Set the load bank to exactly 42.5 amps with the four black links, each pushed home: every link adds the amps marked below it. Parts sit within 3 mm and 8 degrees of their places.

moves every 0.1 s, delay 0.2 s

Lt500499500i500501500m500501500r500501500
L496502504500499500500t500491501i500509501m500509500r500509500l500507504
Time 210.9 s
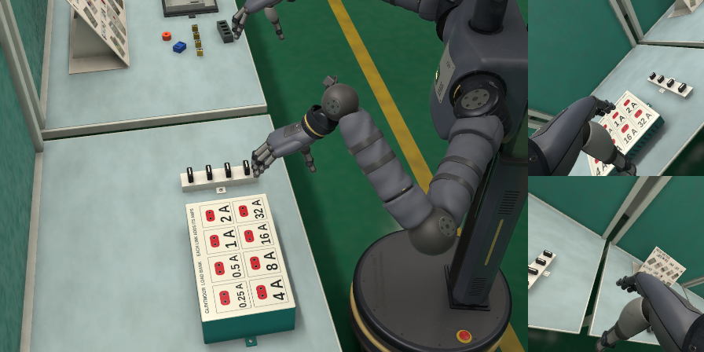C545 R496747636500600500400500508096t515488623i521606624m504606625r487607622l472604602e559733697 L510754518500600500600500491096t515512623i521394624m504394625r487393622l472396602e581752469

L489505510500497500500t500488501i500513501m500512500r500512500l500509505
L478510519500496500500t500485501i500513501m500512500r500512500l501509504
L468515528500496500500t500487500i500512500m500512500r500512500l501510504
L462518533500496500500t500488500i500511500m500512500r500512500l500508502
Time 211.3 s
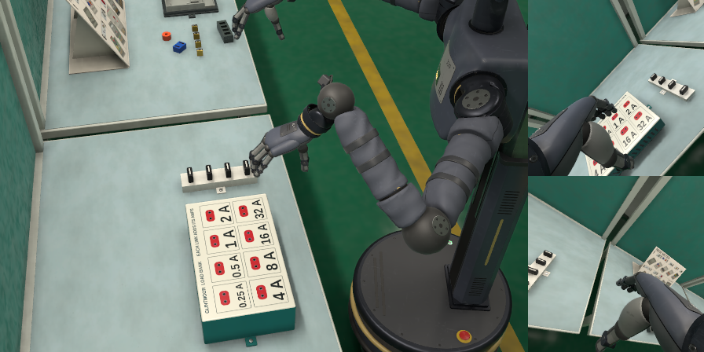C545 R496747636500600500400500508096t515488623i521606624m504606625r487607622l472604602e559733697 L507756521500600500600500494082t515502624i521406625m504404625r488404622l472403606e578753471

L460519535500496500500t500487500i500510500m500512500r500512500l500513501
L461519535500496501500t500488500i500511500m500512500r500512500l500512500
L461519535500496501500t500490500i500510500m500511500r500511500l500511500
L461519534500496500500t500491499i500506499m500503499r500506500l500505500
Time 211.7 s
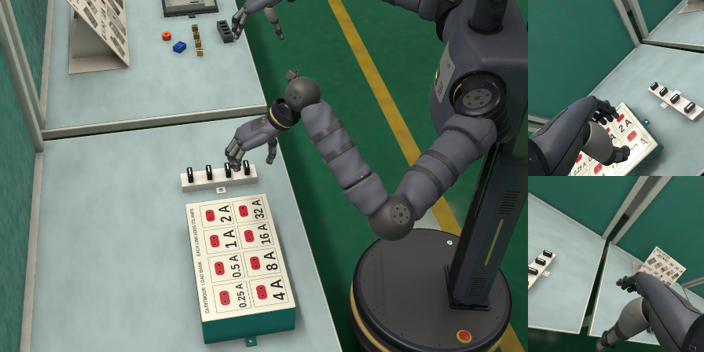C545 R496747636500600500400500508096t515488623i521606624m504606625r487607622l472604602e559733696 L491763535501600500600499500051t515485625i521420626m504419625r488419622l473418609e564758483

L460519534500496501500t499500500i500503500m500503500r500503500l500503500
L460521534500496501500t500495499i500505499m500503500
L461523534500496501500t502482496i500512498m500507499
L463525532500496501500t501496500i500502500m500501500
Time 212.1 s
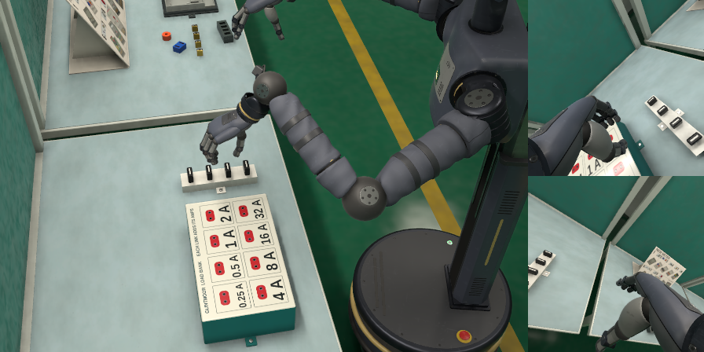C545 R496747636500600500400500508096t515488623i521606624m504606625r487607622l472604602e559733696 L474772549501600500600499506035t515478624i521428625m504427625r488427622l473425609e552760499

L465529530500496501500t500507501i500495501
L468534527500496501500
L472540524500496501500
L478540518500496501500
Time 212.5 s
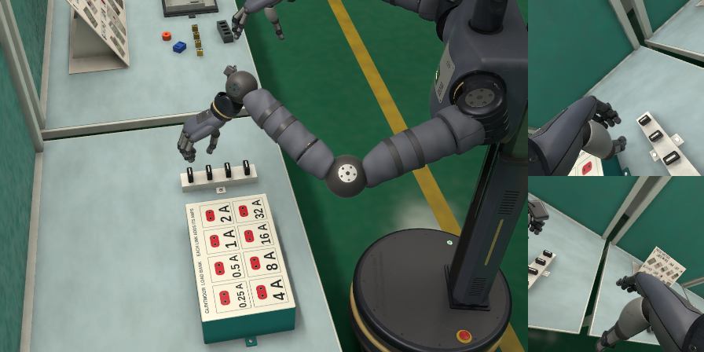C545 R496747636500600500400500508096t515488623i521606624m504606625r487607622l472604602e559733696 L459783563501600500599499512029t516474624i521431625m504429625r488428622l472426609e544761517

L486538511500496501500e499507519
L493529504500496501500
L498519500
L500510500
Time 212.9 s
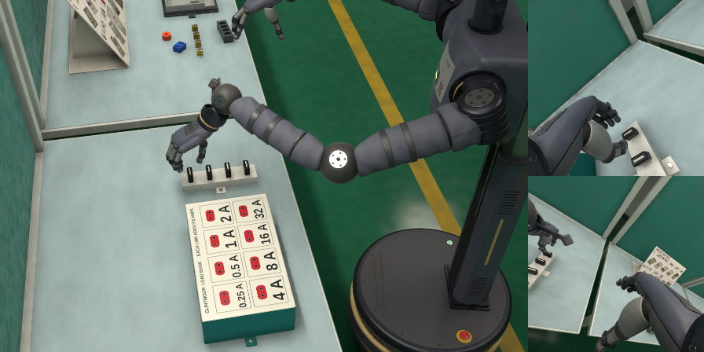C545 R496747636500600500400500508096t515488623i521606624m504606625r487607622l472604602e559733696 L451799570501600500599500517034t515478624i521429625m504429625r488428622l472426609e542763530

hold
hold
hold
L500501500i500501500m500501500r500501500l500501500
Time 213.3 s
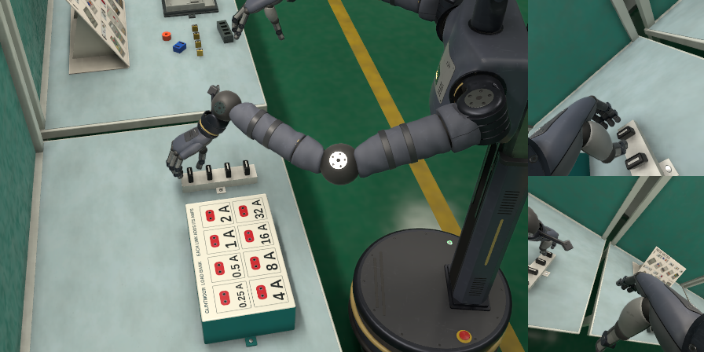C545 R496747636500600500400500508096t515488623i521606624m504606625r487607622l472604602e559733696 L450803570500600500598500519034t515478624i521429625m504429625r488428622l472426609e542765531

L500508500t500496500i500505500m500505500r500505500l500505500
L500515501r500505500
L500516501t500496500i500505500m500505500r500505500l500505500
L500511500t500497500i500505500m500505500r500505500l500505500
L501505500t500497500i500505500m500505500r500505500l500505500
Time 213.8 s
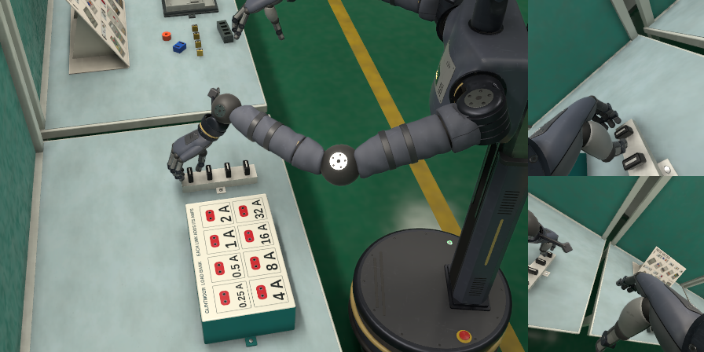C545 R496747636500600500400500508096t515488623i521606624m504606625r487607622l472604602e559733696 L450806570500600500598500519027t515475624i521433625m504433625r488432622l472430609e543766531

Lt500497500i500505500m500505500r500505500l500505500
Lt499497500i500505500m500505500r500505500l500505500
L500500500t499496500i500505500m500505500r500505500l500505500
Lt500496500i500506500m500505500r500505500l500505500
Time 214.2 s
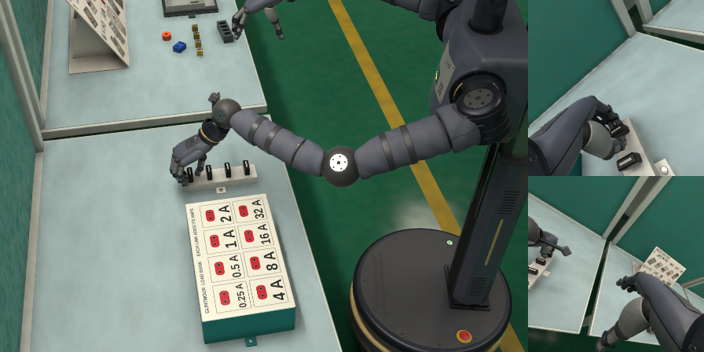C545 R496747636500600500400500508096t515488623i521606624m504606625r487607622l472604602e559733696 L450809570500600500598500519018t516471624i521439625m504439625r488438622l472436609e543768532

Lt500498500i500504500m500501500r500505500l500505500
Lt501496499i500502499m500501499r500505500l500505500
L501497500t501493498i500503498
L501486500m500502499
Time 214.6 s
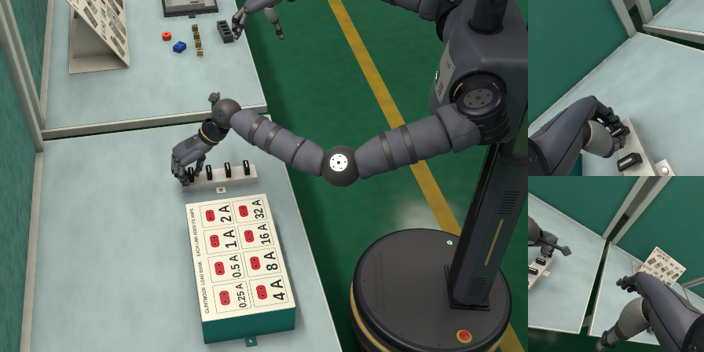C545 R496747636500600500400500508096t515488623i521606624m504606625r487607622l472604602e559733696 L450809570500600500598500519012t515470625i521443626m504443626r488444622l472442609e543768532

L500473499t500493498i500506498m500504499r500503500l501502500
L501462496
L502456491
L505456481l500501500e499483480
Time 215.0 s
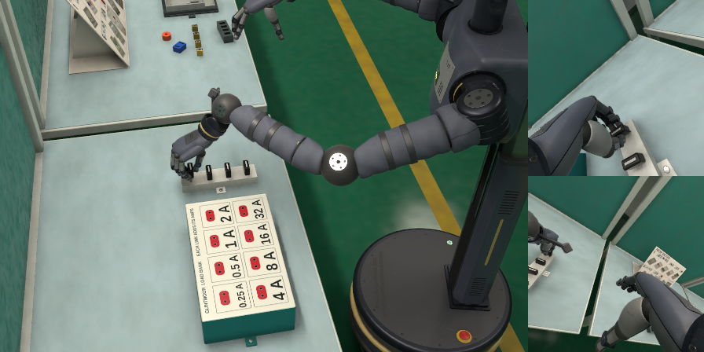C545 R496747636500600500400500508096t515488623i521606624m504606625r487607622l472604602e559733696 L450804570500600500598500518010t515468624i521443626m504442626r488448622l472446609e542766531

L508462470
L511472460
L512481455
L513490452
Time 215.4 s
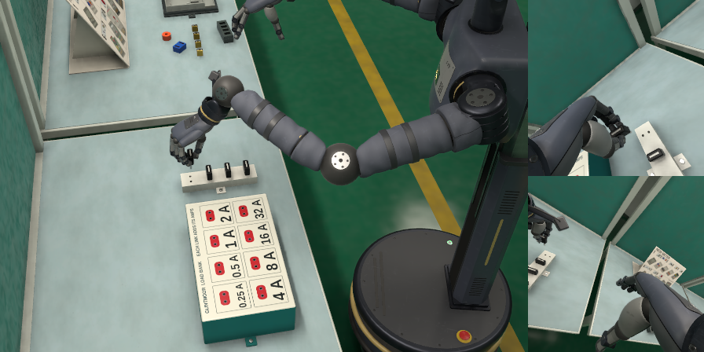C545 R496747636500600500400500508096t515488623i521606624m504606625r487607622l472604602e559733696 L452786562500600500598500519010t515468624i522443625m504443626r488450622l473448609e542759523

L513495450
L513498450
L513499450e520501464
L514500451e521499465
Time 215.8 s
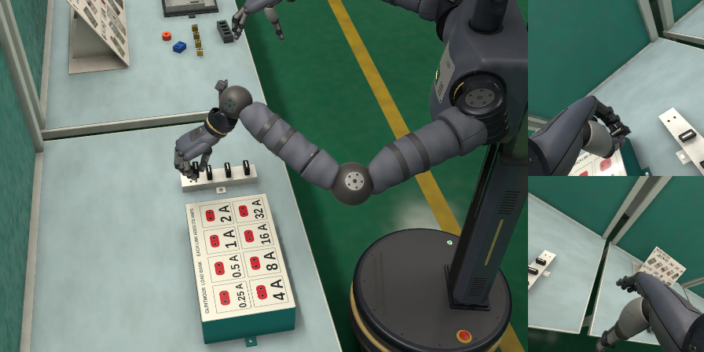C545 R496747636500600500400500508096t515488623i521606624m504606625r487607622l472604602e559733696 L458781542500600500598500519010t515468624i522443625m504443626r488450622l473448609e547760508

L514500451
L514500450500501499500
L513500450
L513500451
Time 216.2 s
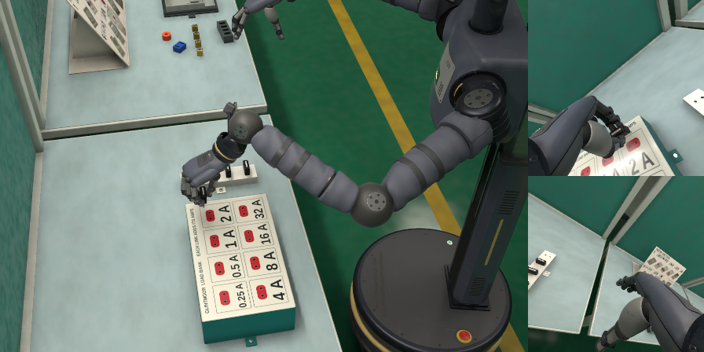C545 R496747636500600500400500508096t515488623i521606624m504606625r487607622l472604602e559733696 L464780521500600500598500519010t515468624i522443625m504443626r488450622l473448609e556760493

L513500451
L513501454
L512503458
L509505466
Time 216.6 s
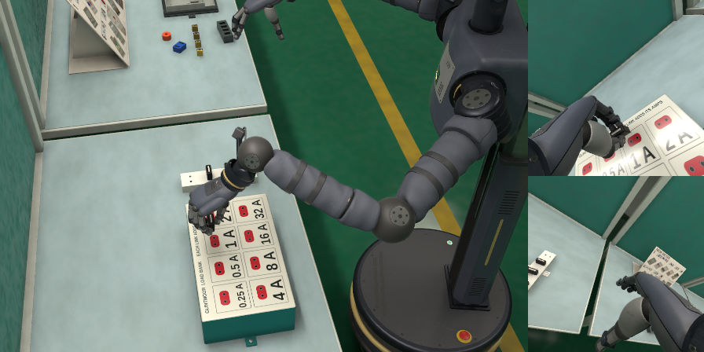C545 R496747636500600500400500508096t515488623i521606624m504606625r487607622l472604602e559733697 L469781500500600500598500518010t515468624i522443625m504443626r488450622l473448609e565760482

L507507474
L504508485
L502506493
L501504499
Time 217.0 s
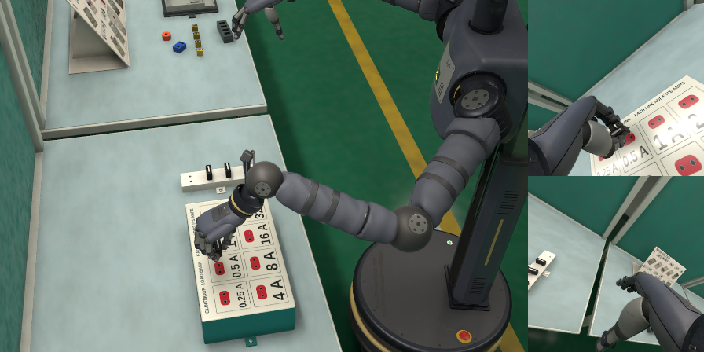C545 R496747636500600500400500508096t515488623i521606624m504606625r487607622l472604602e559733696 L473783485501600500598499518010t515468624i522443625m504443626r488450622l473448609e572759476

L500501500
hold
hold
L499505500499499497500
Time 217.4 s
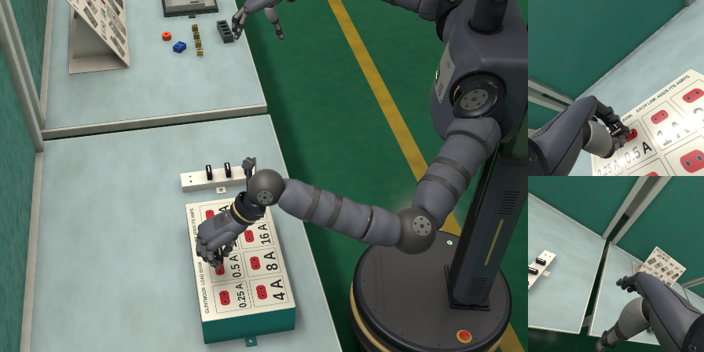C545 R496747636500600500400500508096t515488623i521606624m504606625r487607622l472604602e559733696 L474784483501600500598500518010t515468624i522443625m504443626r488450622l473448609e573759476

L497509501498498494500t501493499i499505499m500504498
L497509502
L499507501
L501505500
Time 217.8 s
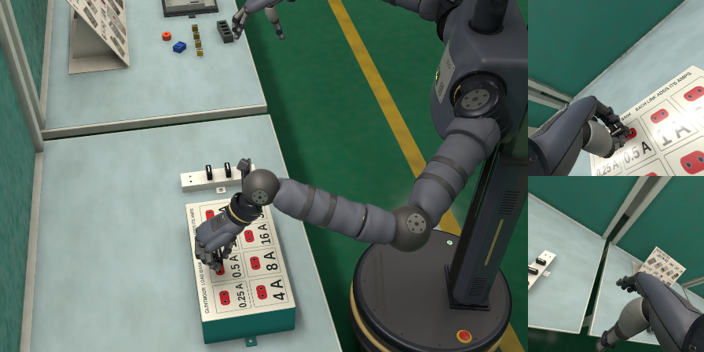C545 R496747636500600500400500508096t515488623i521606624m504606625r487607622l472604602e559733696 L473787483506600498598495519010t515469624i521443626m504443625r488450622l473448609e571759477

L501504499
hold
hold
hold
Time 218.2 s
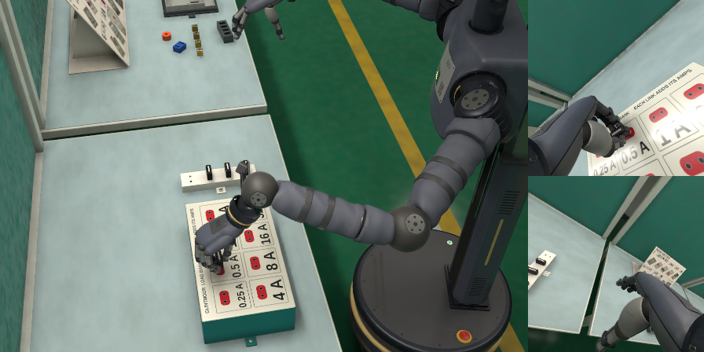C545 R496747636500600500400500508096t515488623i521606624m504606625r487607622l472604602e559733696 L473789483506600498598495519010t515469625i521444626m504443625r488450622l473448609e571760478

hold
L501503500t501488496i499506497m501504498
L501507501t503476491i499513495m501507497
L500510501t505463482i499520491m501511495
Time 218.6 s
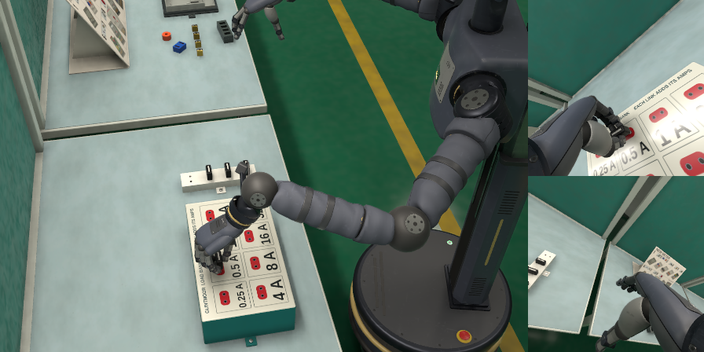C545 R496747636500600500400500508096t515488623i521606624m504606625r487607622l472604602e559733696 L473789483506600498598495519010t515469625i521444626m504443625r488450622l473448609e571760478

L500513501t505461480i499522490m500513494
L500514500i500524489m500514493l500501500
L501516500t507462480
L500517500m502515493
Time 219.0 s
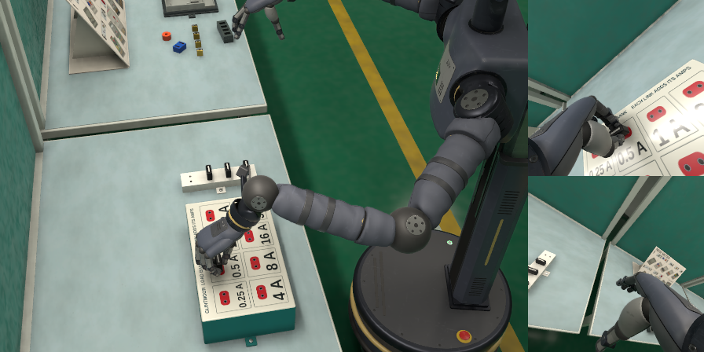C545 R496747636500600500400500508096t515488623i521606624m504606625r487607622l472604602e559733696 L473792483505600498598495519008t514466624i519443626m503443625r488450622l473448609e572761478

L500516500
Lt506462480m502513494e502501499
hold
hold
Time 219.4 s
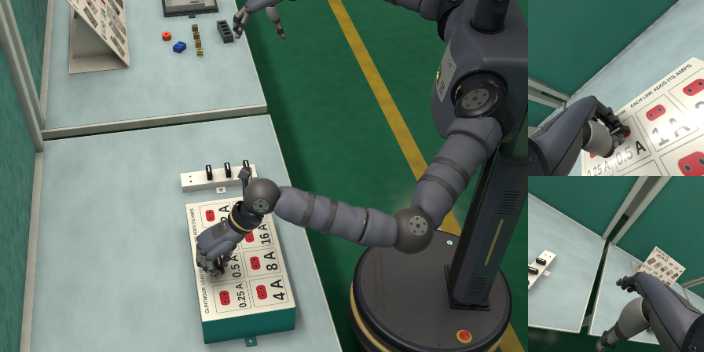C545 R497746636500600500400500508096t515488623i521606624m504606625r487607622l472604602e559733696 L473793483504600498598497520007t514466623i521444626m503443625r488450622l472449609e572762478

hold
L500507500
L500499500
L499498500
hold
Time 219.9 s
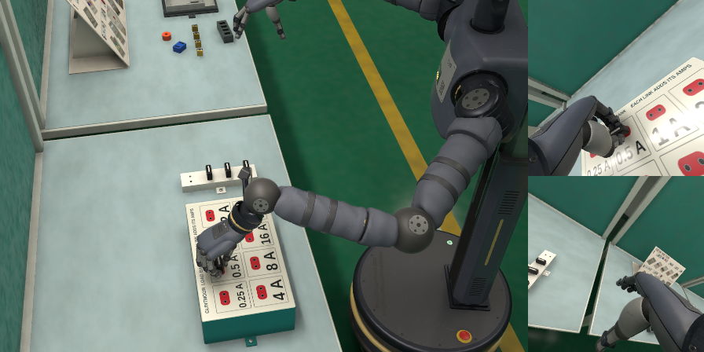C545 R497747636500600500400500508096t515488623i521606624m504606625r487607622l472604602e559733697 L473793483504600498598496520008t514466623i521443626m504443626r488450622l473449609e572761477

hold
hold
Lt504470487i499518492m501510495
L500500500t501489497i500506498m500504499
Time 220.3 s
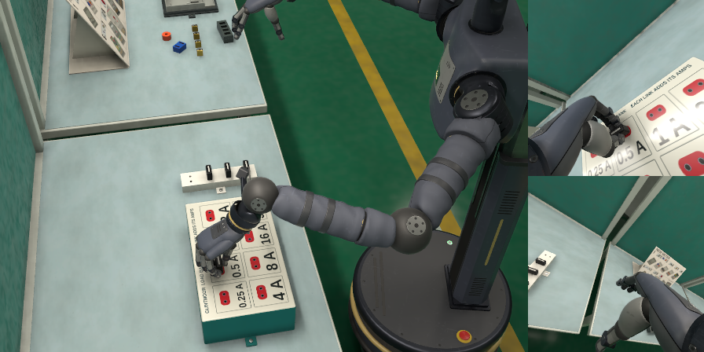C545 R496747636500600500400500508096t515488623i521606624m504606625r487607622l472604602e559733696 L473793483506600498598495519008t515466624i521443626m504443626r488450622l473449609e572761477

Lt500501500i500499500m500499500r500499500l500499500
Lt500502500i500498500m500498500r500497500l500497500
Lt500502500i500497500m500497500r500496500l500496500
L500499500t500503500i500496500m500496500r500495500l500495500
L500490500t500510500i500488500m500489500r500481500l499483500
L500480503i500488499m500489499r500483500l500486500
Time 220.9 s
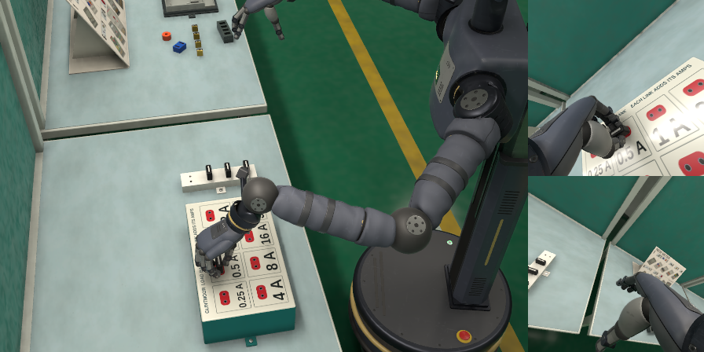C545 R496747636500600500400500508096t515488623i521606624m504606625r487607622l472604602e559733696 L473793483506600498598495519014t514469624i521441626m504440626r488447622l473446609e572761477

L499477517t501506500i500492499l500490500
L497481532t501501500r500496500l501493500
L494490545
L493496552500501501500
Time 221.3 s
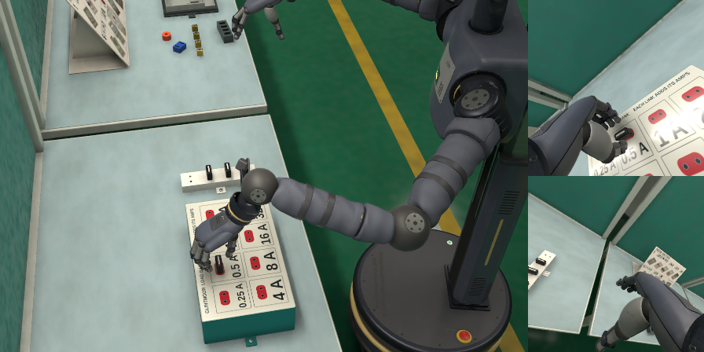C545 R496747636500600500400500508096t515488623i521606624m504606625r487607622l472604602e559733696 L473786485506600498598495519034t515478624i521429625m504429625r488430622l472431609e570759478

L493500555
L494500554500500501500
L494500555501500501500e482504522
L494500555e481502524
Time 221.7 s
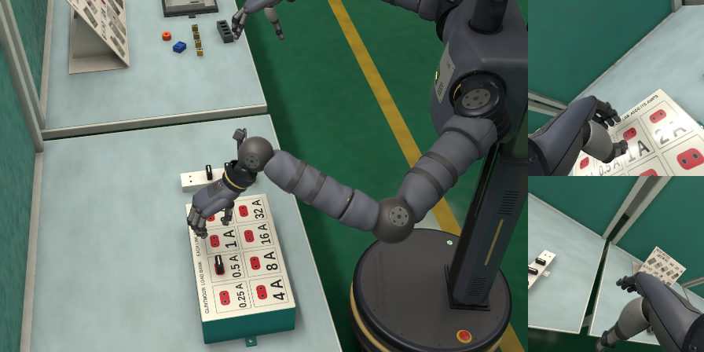C545 R496747636500600500400500508096t515488623i521606624m504606625r487607622l472604602e559733696 L470784506505600498598496519035t515478624i521428625m504428625r488428622l473426609e563761485

L494500555500501501500e480502527
L494500555e481502529
L494500555501500501500
L494502554501500501500
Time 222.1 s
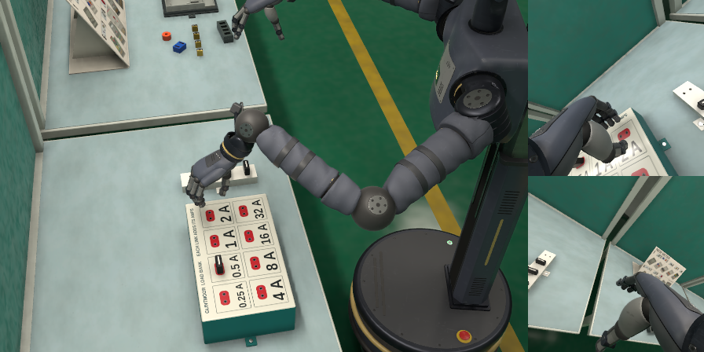C545 R496747636500600500400500508096t515488623i521606624m504606625r487607622l472604602e559733696 L468784530503600499598497518035t515478624i521428625m504428625r488428622l473426609e555762495

L494506554
L494511552500500501500
L495520548
L495528541501501501500
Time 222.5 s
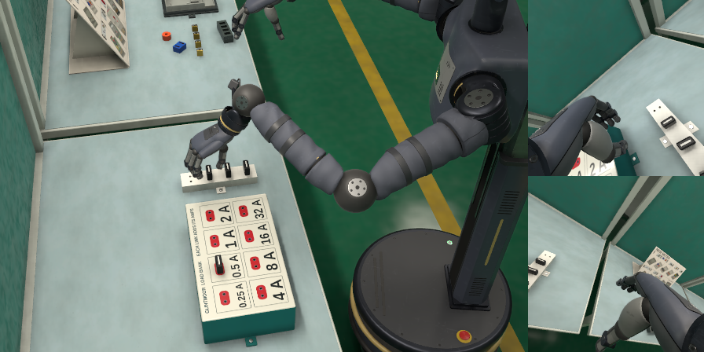C545 R496747636500600500400500508096t515488623i521606624m504606625r487607622l472604602e559733696 L465785556502600499598498518035t515478624i521428625m504428625r488428622l473426609e546764514

L497533528501501501500
L499532515
L500523506500500501500
L500514502e502504499
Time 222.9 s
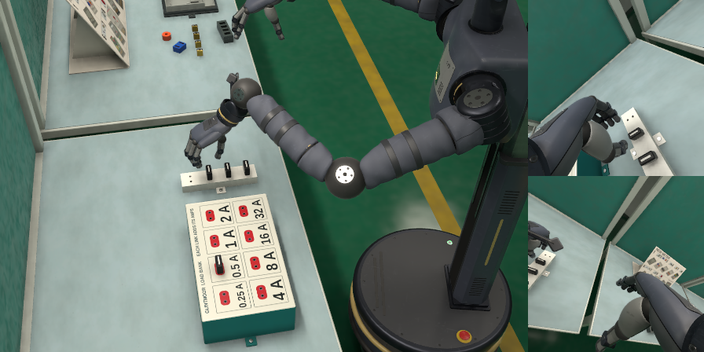C545 R496747636500600500400500508096t515488623i521606624m504606625r487607622l472604602e559733696 L463796571501600500598499517035t515478624i521428625m504428625r488428622l473426609e545768522

L500506500
hold
hold
L500508500t500496500i500504500m500504500r500505500l500503500
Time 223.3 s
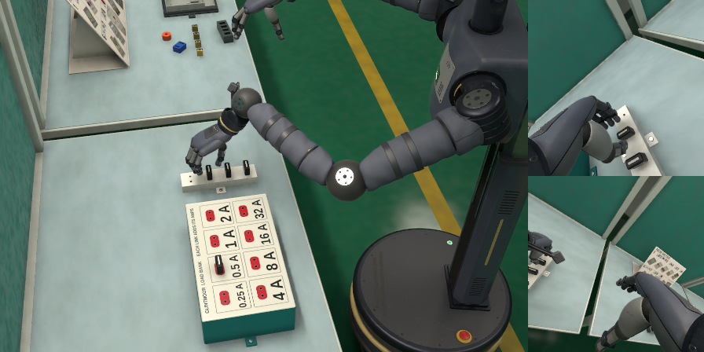C545 R496747636500600500400500508096t515488623i521606624m504606625r487607622l472604602e559733696 L463803572500600500598500517035t515478624i521428625m504428625r488428622l473426609e546770523

L500516500t500495500m500505500l500504500
L501517500t500495500i500504500m500505500r500506500l500504500
L500511500t500496500i500504500m500505500r500506500l500505500
L500505500t500497500i500504500m500505500r500506500l500505500
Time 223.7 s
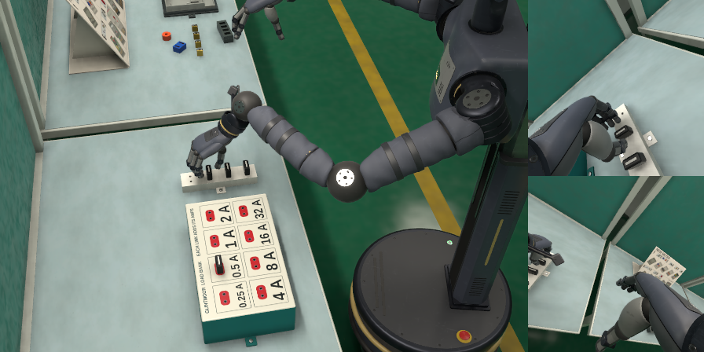C545 R496747636500600500400500508096t515488623i521606624m504606625r487607622l472604602e559733696 L463806572501600500598499517029t515475624i521431625m504431625r488432622l473428609e546772523

Lt500497500i500504500m500505500r500506500l500505500
Lt500496500i500504500m500505500r500506500l500506500
Li500505500m500505500r500506500l500506500
Lt499496500i500505500m500505500r500506500l500506500
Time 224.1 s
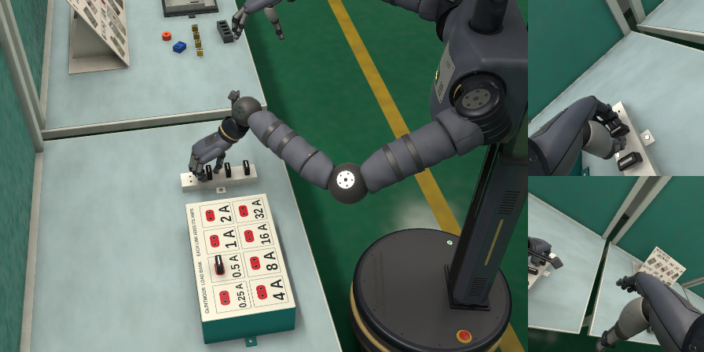C545 R496747636500600500400500508096t515488623i521606624m504606625r487607622l472604602e559733696 L463809572500600500599500517019t515471624i521436625m504438625r487440622l473434610e547773523

Lt499496500i500505500m500503500r500506500l500506500
Lt500501500m500499500l500506500
L501497500t500496499i500502499m500502499r500500499l500503500
L501487500t501492498i500503499m500503499
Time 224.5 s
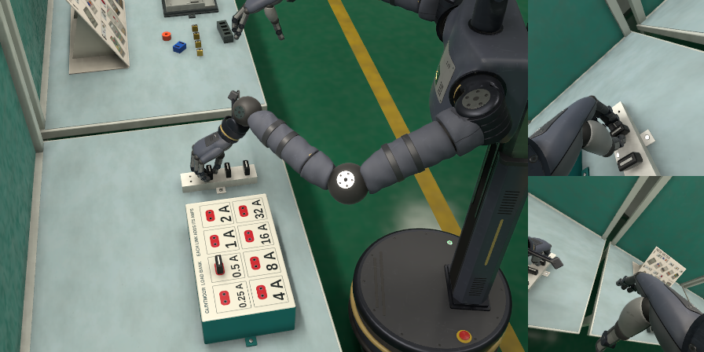C545 R496747636500600500400500508096t515488623i521606624m504606625r487607622l472604602e559733696 L463809572500600500599500517011t515468625i521441626m504442626r487447622l472442610e547773523

L500473499i500502499r500498500
L501461496t501492498i500504499m501504499r500500501l500501500
L503456491r500501500
L507457481
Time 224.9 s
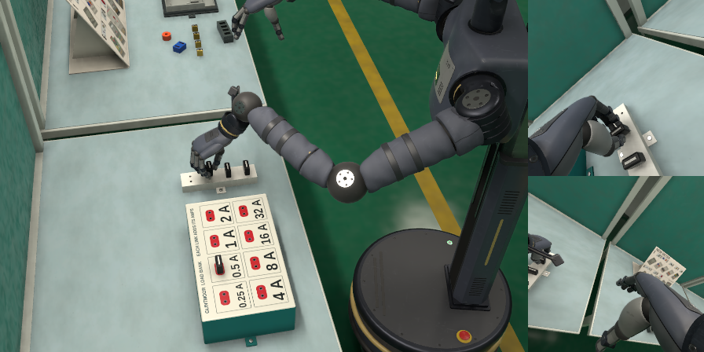C545 R496747636500600500400500508096t515488623i521606624m504606625r487607622l472604602e559733696 L463804572500600500598500517010t515467624i521441626m504442626r487447621l472445610e546771523

L511462470m500504498e503485473
L514471460
L516481455
L517490453
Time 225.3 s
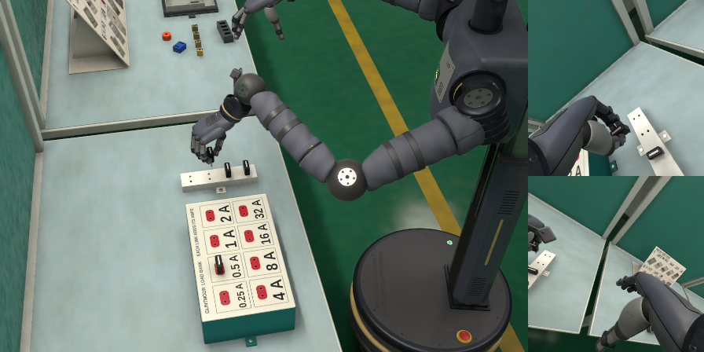C545 R496747636500600500400500508096t515488623i521606624m504606625r487607622l472604602e559733696 L465786565500600500599500517010t516467624i521441626m504442626r487448621l472446610e545765516

L517496452
L518499451
L518500451
L518499451e528496463
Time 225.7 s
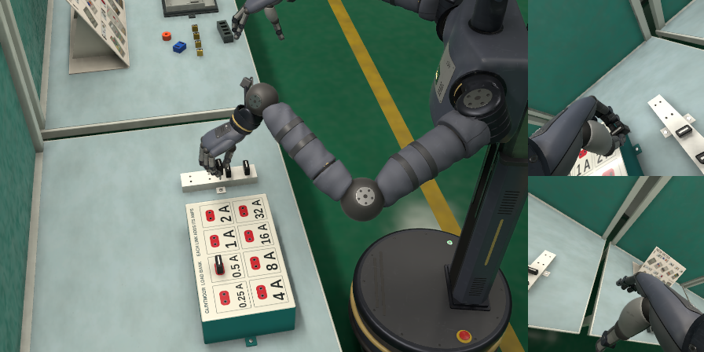C545 R496747636500600500400500508096t515488623i521606624m504606625r487607622l472604602e559733697 L473780545500600500599500517010t516467624i521441626m504442626r487448621l472446610e553764500

L518499451e530494464
L517499451e531493467
L517501452500499500500
L517500451
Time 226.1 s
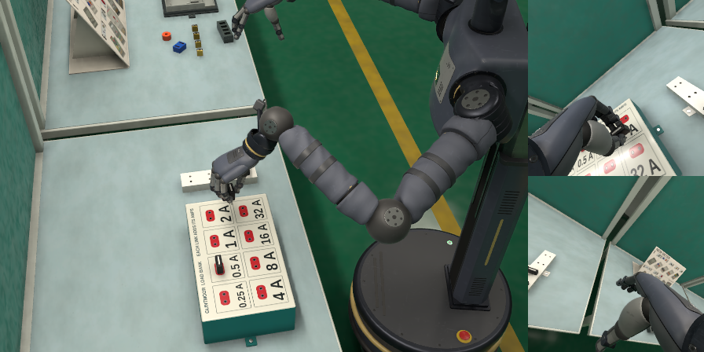C545 R496747636500600500400500508096t515488623i521606624m504606625r487607622l472604602e559734696 L480780524500600500599500517010t516467624i521441626m504442626r487448621l472446610e565763484

L518500452
L517500454
L515502459
L512505467
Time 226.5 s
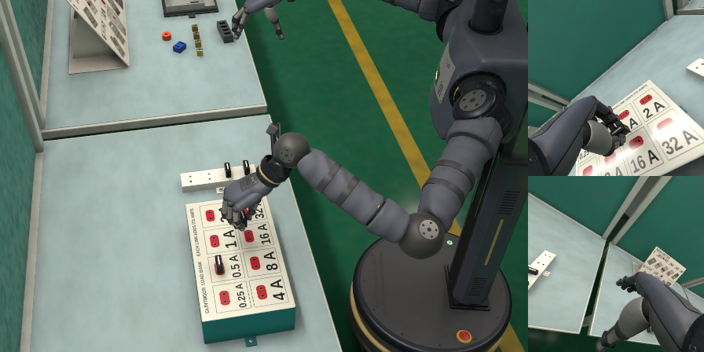C545 R496747636500600500400500508096t515488623i521606624m504606625r487607622l472604602e559733696 L488780503500600500598500518010t516467624i521441626m504442626r487448621l472446610e579760472

L509507475
L505508485
L502507493
L501504498
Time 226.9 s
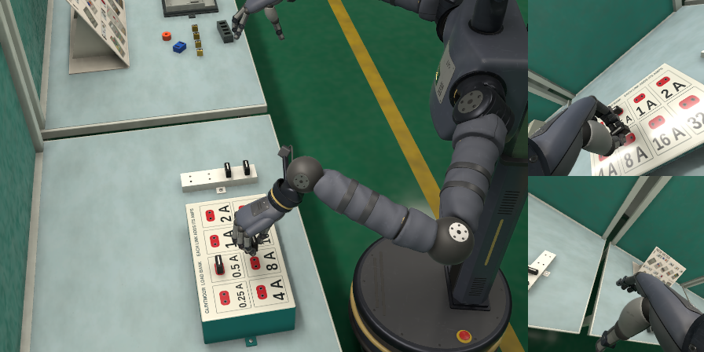C545 R496747636500600500400500508096t515488623i521606624m504606625r487607622l472604602e559733696 L493782488500600500598500518010t516467624i521441626m504442626r487448621l472446610e590755465

hold
hold
hold
L499505501500504498500
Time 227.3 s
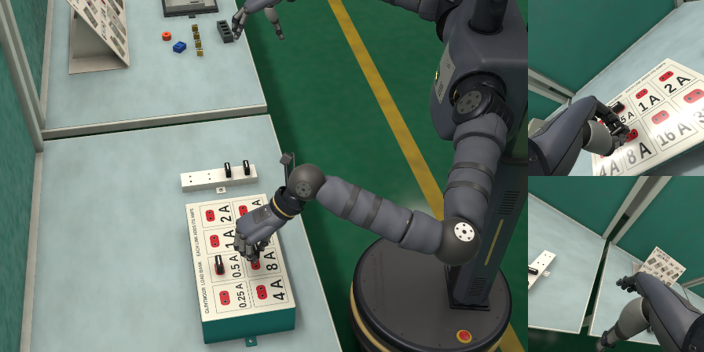C545 R496747636500600500400500508096t515488623i521606624m504606625r487607622l472604602e559733696 L494784486500600500598500518010t516467624i521441626m504442626r487448621l472446610e592754465

L498509501501508497500
L499509500501506498500
L500507500500502499500
L501505500
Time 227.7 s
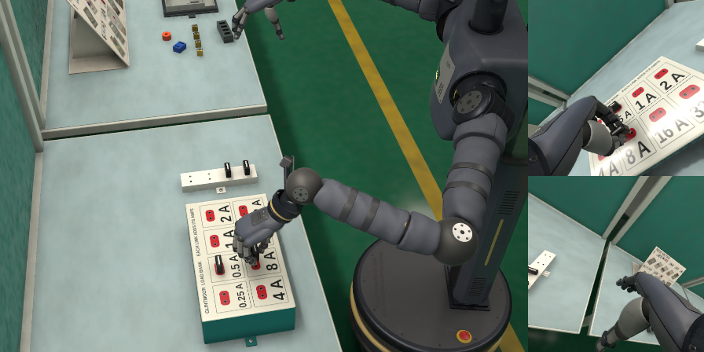C545 R496747636500600500400500508096t515488623i521606624m504606625r487607622l472604602e559733696 L493787486503600501599497511010t516467624i521441626m504442626r487448621l472446610e591755465

L500504500
L500502500
hold
hold
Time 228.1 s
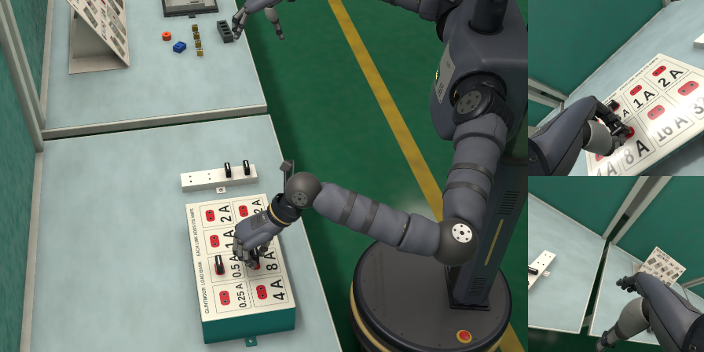C545 R496747636500600500400500508096t515488623i521606624m504606625r487607622l472604602e559733696 L493789486503600500599497511010t516467624i521441626m504442626r487448621l472446610e591756465

L500503500t499489497i500507498
L500507501t501476491i499513495m500507497
L501510501t503464482i499520491m501511495
R500500500 L501513501t504461479i499522489m501513494
